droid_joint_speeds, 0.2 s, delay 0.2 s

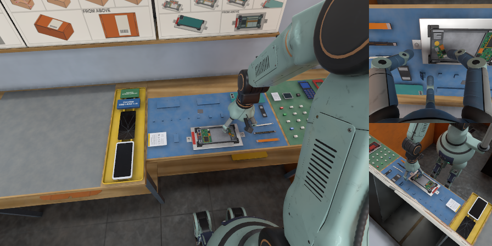R joints 5 21 120 -3 28 -62, 398 -48 871, 2 -4 -100, 50 86 -3, 77, tips 0 -47 146, 40 23 147, -40 23 147. Torso joints 254. Base. Camera 42 203 1488, 53 -6 -85, -10 -99 0

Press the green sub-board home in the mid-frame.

[0.00, 0.09, 0.01, -0.01, -0.10, 0.02, 0.46, 0.000, 0.000, 0.000, 0.000, 0.000, 0.000, 0.000, 0.000, 0.000, 0.000, 0.000, 0.000, 0.00]
